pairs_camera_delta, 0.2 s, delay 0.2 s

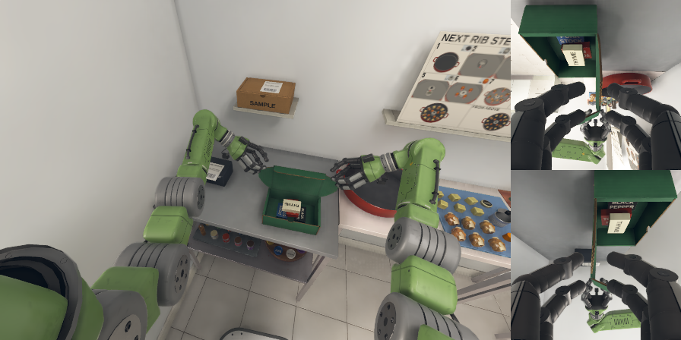R 297 25 727, -75 30 58, -22 72 -66, 25, tips 19 -20 147, 18 20 147, -18 21 147, -18 -20 147. L 23 -20 773, 76 56 33, 25 -72 65, 23, tips 18 20 146, 18 -20 147, -18 -20 147, -18 20 146. Base. Camera 749, 0 -69 -72

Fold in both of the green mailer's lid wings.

R: position x=+0 y=+29 z=+34 rotation rx=-1.1 ry=+0.3 rz=+1.1 grip=-1 thumb thumb_x=+0 thumb_y=+0 thumb_z=+0 index index_x=+0 index_y=+0 index_z=+0 middle middle_x=+0 middle_y=+0 middle_z=+0 ring ring_x=+0 ring_y=+1 ring_z=+0 | L: position x=+12 y=+30 z=+31 rotation rx=-1.0 ry=+0.0 rz=+0.4 grip=+1 thumb thumb_x=+0 thumb_y=+0 thumb_z=+0 index index_x=+0 index_y=+1 index_z=+0 middle middle_x=+0 middle_y=+0 middle_z=+0 ring ring_x=+0 ring_y=+1 ring_z=+1 | base forward=+0 left=+0 turn_left=+0.0
